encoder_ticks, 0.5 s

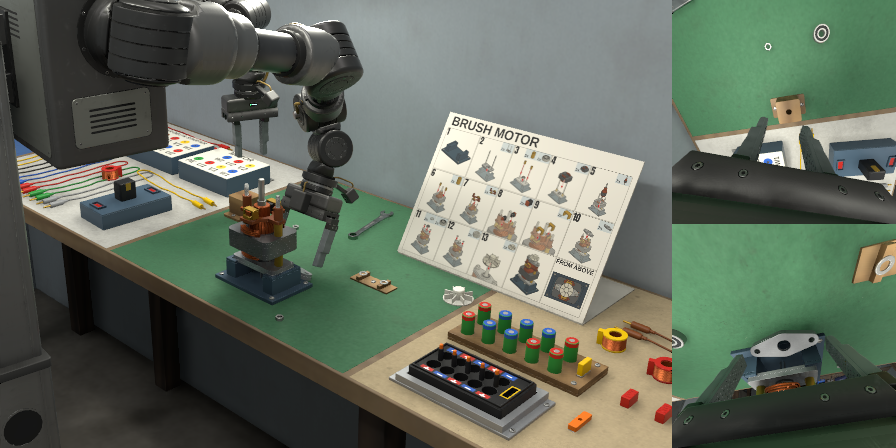R joints 79 -10 -131 56 -65 34 -31, 451 -49 925, -44 -7 -90, 16 -99 0, 110. L joints 95 27 -121 94 -61 3 -128, 540 240 1032, 1 0 -100, -97 24 -1, 45. Torso joints 928. Base. Camera -483 -1360 1678, 57 72 -40, 79 -61 1
2946,1932,559,2683,1313,2439,1697,110,3133,2356,666,3114,1359,2078,592,45,928,0,0,2048

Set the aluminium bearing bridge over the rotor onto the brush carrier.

2907,1932,579,2653,1295,2405,1671,110,3133,2356,666,3115,1359,2079,593,45,928,0,0,2048
